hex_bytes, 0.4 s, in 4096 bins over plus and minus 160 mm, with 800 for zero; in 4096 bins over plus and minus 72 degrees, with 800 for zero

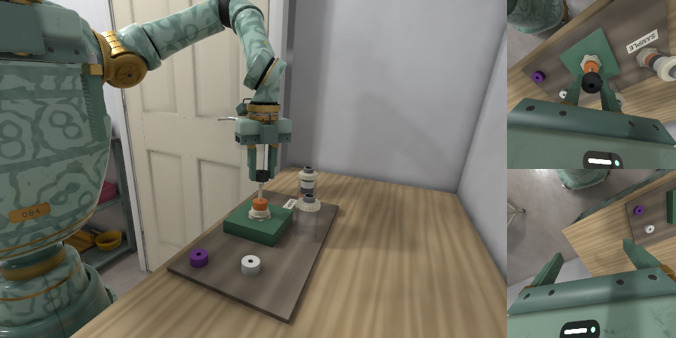R -223 58 259, 0 100 0, 64 0 77, 110. L 22 194 541, 0 100 0, 94 0 33, 33. Base. Camera 339, 1 32 95, 100 -2 0

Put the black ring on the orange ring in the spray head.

8008008008008008000007F77EC8B6800800800CA5800800800
